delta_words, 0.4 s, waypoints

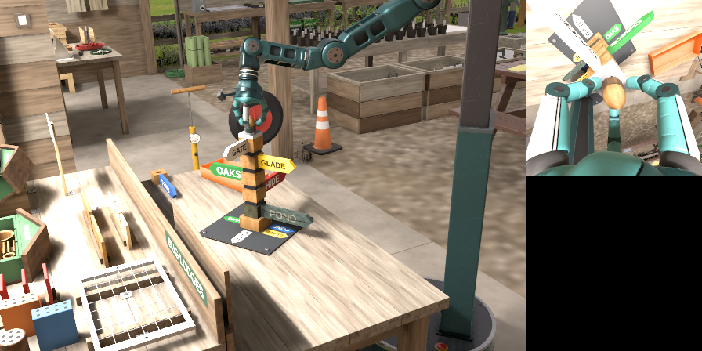R -70 512 1720, -3 98 22, 17 -21 96, 43, tips 0 -30 152, 25 15 152, -26 15 152. Base. Camera 892, -2 38 93, 100 5 0

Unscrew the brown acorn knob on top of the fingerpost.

R up 1 cw 45 open 3t500499501i501501501m499500500 B500500500
